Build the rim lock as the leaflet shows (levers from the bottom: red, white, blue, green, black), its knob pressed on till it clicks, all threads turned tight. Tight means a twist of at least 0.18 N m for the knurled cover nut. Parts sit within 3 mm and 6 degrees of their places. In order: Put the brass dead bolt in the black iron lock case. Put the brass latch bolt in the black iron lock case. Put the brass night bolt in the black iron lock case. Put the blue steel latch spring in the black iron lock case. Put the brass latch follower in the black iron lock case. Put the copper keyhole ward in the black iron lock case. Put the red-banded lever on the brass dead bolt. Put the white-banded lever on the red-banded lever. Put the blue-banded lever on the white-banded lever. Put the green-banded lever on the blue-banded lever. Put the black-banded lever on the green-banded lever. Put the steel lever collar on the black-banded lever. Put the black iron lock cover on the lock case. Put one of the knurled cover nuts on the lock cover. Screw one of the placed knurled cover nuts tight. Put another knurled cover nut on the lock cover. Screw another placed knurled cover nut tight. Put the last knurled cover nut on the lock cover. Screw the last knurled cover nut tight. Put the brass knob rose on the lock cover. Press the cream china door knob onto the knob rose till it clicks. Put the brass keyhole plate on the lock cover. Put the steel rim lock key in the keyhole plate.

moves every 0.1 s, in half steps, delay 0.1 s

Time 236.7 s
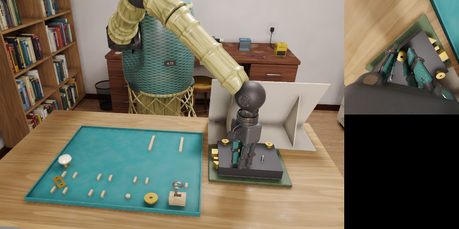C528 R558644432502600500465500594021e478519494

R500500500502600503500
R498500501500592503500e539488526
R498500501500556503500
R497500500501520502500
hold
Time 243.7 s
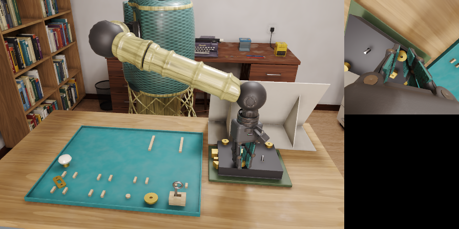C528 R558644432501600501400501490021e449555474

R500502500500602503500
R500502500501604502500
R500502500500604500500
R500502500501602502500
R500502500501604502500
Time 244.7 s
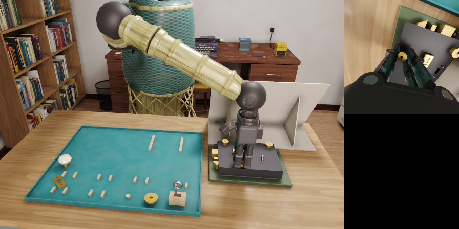C528 R558644432501600501516499599021e456541478

R501502502500534503500e594402562
R501502502500534503500e601414567
R500500500498528501512e585438559
hold
hold
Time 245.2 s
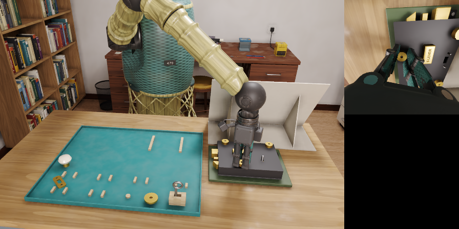C528 R558644432502600501546498589023e476521492

R499498498500500503500
hold
hold
hold
hold
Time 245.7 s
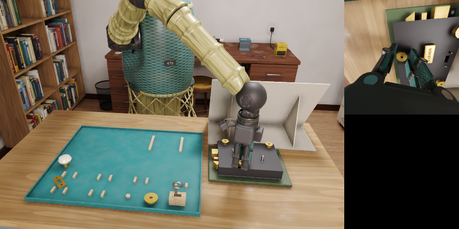C528 R558644432501600501547499588033e478521493

R500500500500454500500
R501500502499408498500
R498500501499394498500
R499500498500394500500e464528475
R501500502500394500500
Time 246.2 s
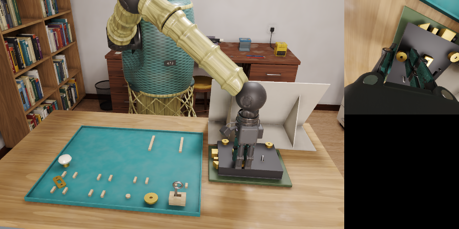C528 R558644432501600500493500600033e471524489

R502500503500396500500
R500500500500394500500
R499500498500394497500
R500500500500394497500
R500500500500394500500e479528486
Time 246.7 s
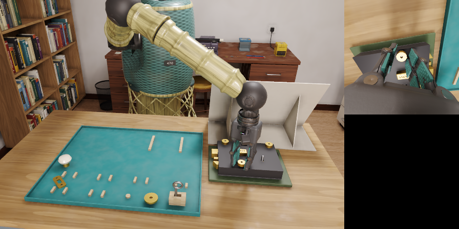C528 R558644432501600501411501546033e462534482

R501502502500396500500
R501500502499394498500
R500500500499392498500
R499500498500396500500
R500500500500398500500
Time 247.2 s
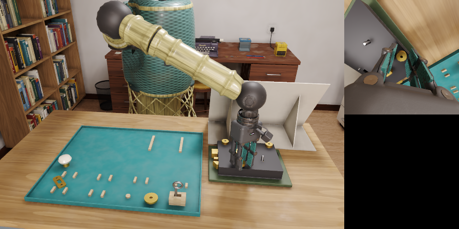C528 R558644432501600500415501448033e455542478

R501500502500398500500
R500500503500398500500
R500500500499400498500
R500500500500400500500
R501500502500398500500
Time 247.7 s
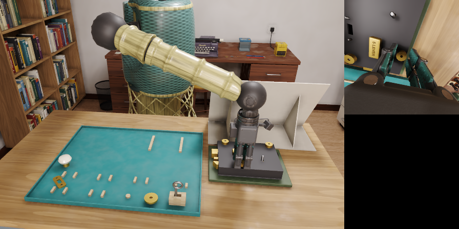C528 R558644432501600500496500400033e451550475

R503500500500398500500
R500500500500400500500
R500500500500398500500
R498500501500400500500
R500500500500400500500
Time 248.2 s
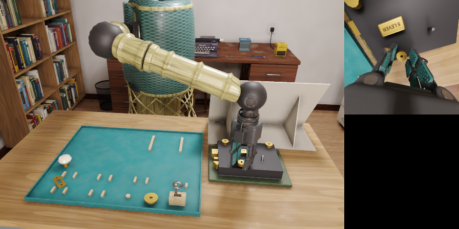C528 R558644432501600500581500442033e448557473

R500500500500398500500
R501500502500398500500
R501500502500400500500
R501498502500400500500
R500500500499400498500e489526496
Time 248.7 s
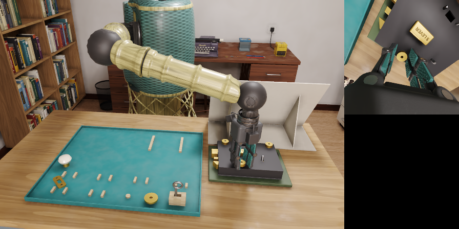C528 R558644432501600501594499535033e447562472

R500500500499408498500e488538494
R500502500500440500500
R500500500500470500479
R501498502500490500500
R501498502500508500500
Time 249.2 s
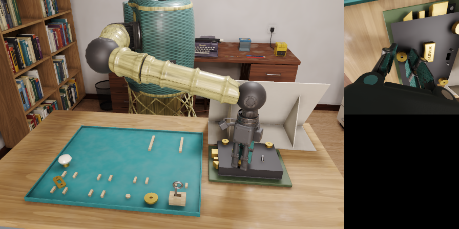C528 R558644432501600500551499586033e445568471

R500500500500536500500
R500500500500560500500
R500500500501580502500
R500500500501594502500
R500500500500598500500e503492500
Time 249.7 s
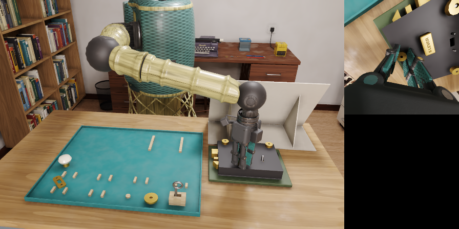C528 R558644432501600501581499558021e446566472

R500500500500598500500
R500500500500598500500
R500500500500600500500
R500500500501600502500
R500500500501600502500
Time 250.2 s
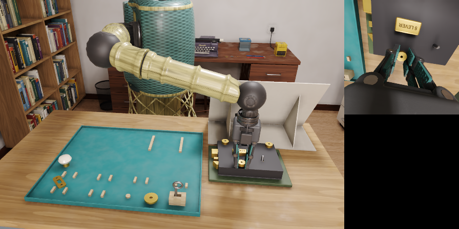C528 R558644432501600500595499468021e446563472

R500500500500598500500
R500500500500596500500
R500500500501600502500
R500502500501602502500
R500502500501604502500
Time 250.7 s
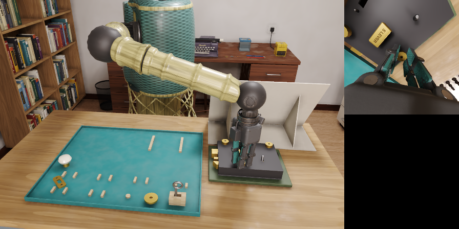C528 R558644432502600501528500404021e448558473

R500502500501604502500
R500502500501604502500
R500502500500604500500
R500502500500602500500
R500502500501604502500
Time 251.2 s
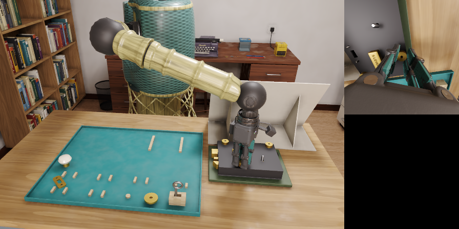C528 R558644432502600501435502424021e450553474

R500502500501602502500
R500502500500602503500
R500502500500604503500
R500502500501604502500
R500502500501604502500
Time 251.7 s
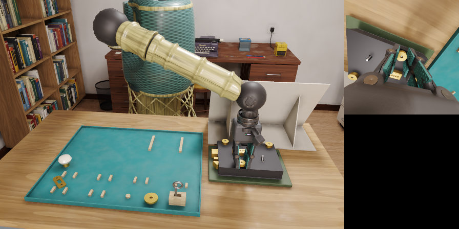C528 R558644432501600501401501514021e453546476

R500502500500604503500
R500502500500602503500
R500502500501602502500
R500502500501602502500
R500502500501602502500
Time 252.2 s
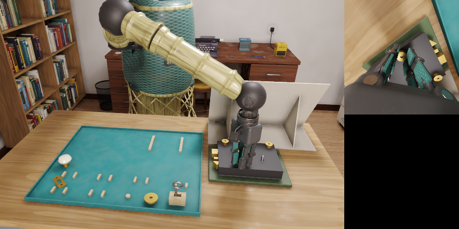C528 R558644432502600501458500591021e458538480

R500502500500586503500
R500502500500562503500
R501502502501550502500e538464524
R500502503501546502500e584430555
R500502500500540503512e598428567
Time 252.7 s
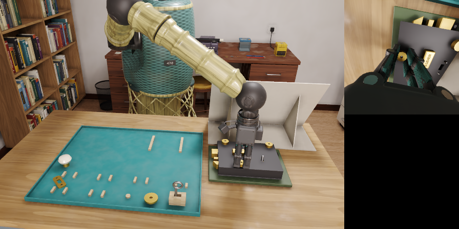C528 R558644432502600501530499595021e465530484

R500500500497522502500e563460543
hold
hold
hold
hold
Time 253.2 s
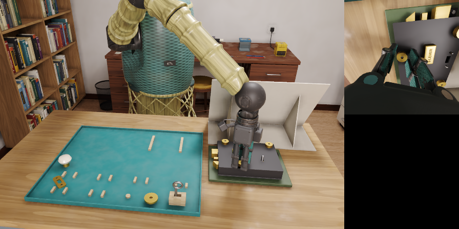C528 R558645432501600500547499588033e478520493

hold
hold
hold
hold
R501500502500454500500
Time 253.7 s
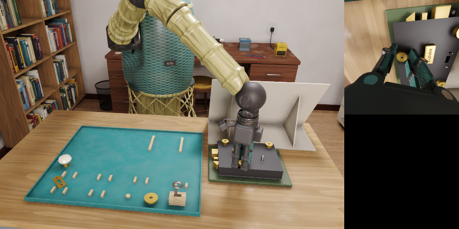C528 R558644432501600500547500588033e478520493

R500500500500408500500
R499502498502396499500e461528472
R500500500502394499500
R501500502500394500500
R500500500499396498500
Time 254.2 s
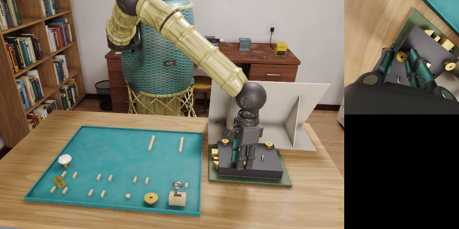C528 R558644432501600501473499596033e470526487

R500500500499394498500
R500500500500394500500
R500500503500394500500
R501500502499394498500
R500502500499394498500
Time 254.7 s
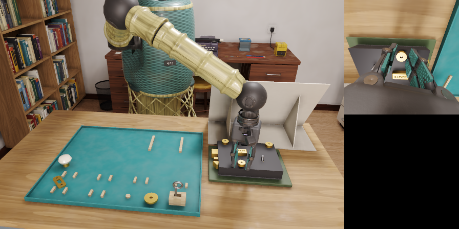C528 R558644432501600501404501527033e460535481

R500500500500396500500e480528487
R500500500500394500500
R501500502500394500500
R500502500500396500500
R500500500500396500500
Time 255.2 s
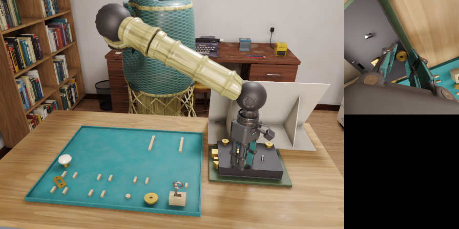C528 R558644432501600500426501432033e454544477

R501500502500400500500
R501500502499400498500
R498500501500398500500
R500500500500400500500
R502500499500400500500
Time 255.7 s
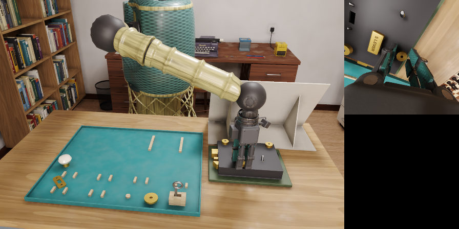C528 R558644432501600500517500401033e450552475

R501500502500400500500
R500498500500398500500
R498500501500398500500
R500500500500400500500
R500500500500400500500
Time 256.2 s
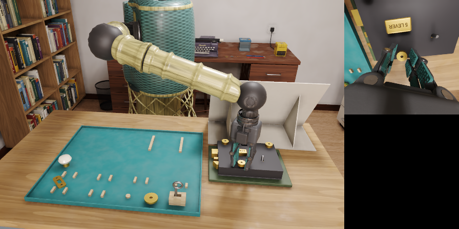C528 R558644432501600500591499459033e448558473

R501500502500398500500
R501500502500398500500
R501498502500400500500
R500500500500400500500e490524497
R500500500500408500500e486542495
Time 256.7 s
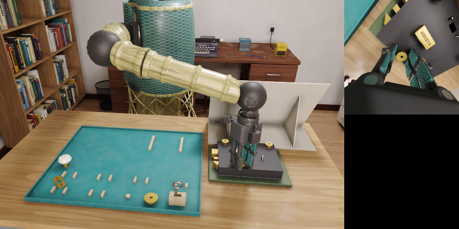C528 R558644432501600501586499552033e447563472

R500502500500438500500
R500502500500472500479
hold
R501498502500508500500
R500498500500534500500
